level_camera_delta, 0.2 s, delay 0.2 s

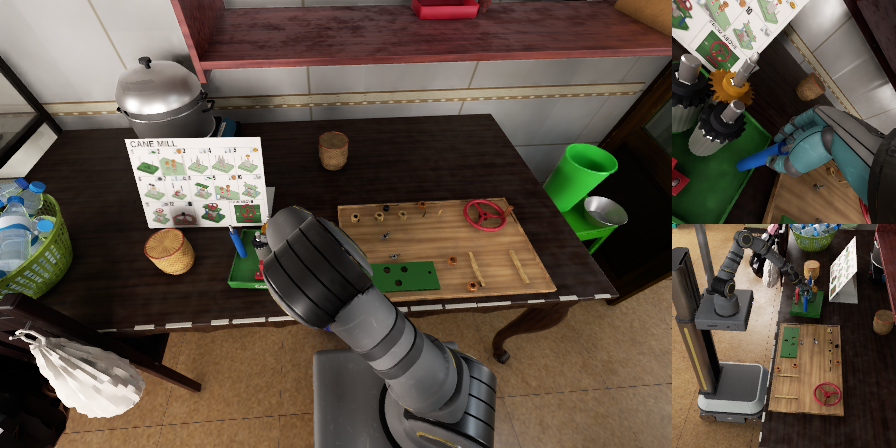R -86 658 474, 1 100 1, 4 -1 100, 19, tips 13 22 104, 18 53 105, 3 55 105. Base. Camera 1543, 0 79 61, 100 0 0

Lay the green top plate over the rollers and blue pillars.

R499454499500500500546t500477500i499527500m500524500 B500500500
